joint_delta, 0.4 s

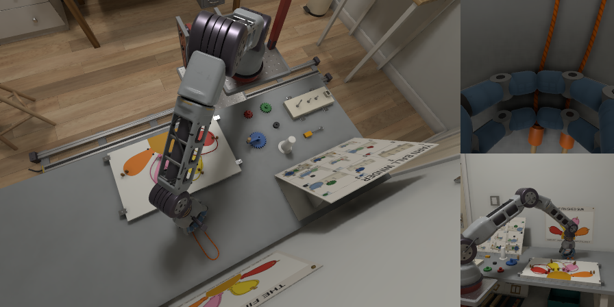R joints 45 52 76 19 48 5, 841 -455 5, 24 11 -97, 45 -89 1, 0, tips 18 -6 132, 18 6 133, -18 7 132, -18 -9 132. Torso joints 341. Base. Camera 891 -418 790, -27 22 -94, 42 90 9

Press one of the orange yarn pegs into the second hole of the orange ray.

R506473512524504518500t500507494i500489492m500490493r500512493
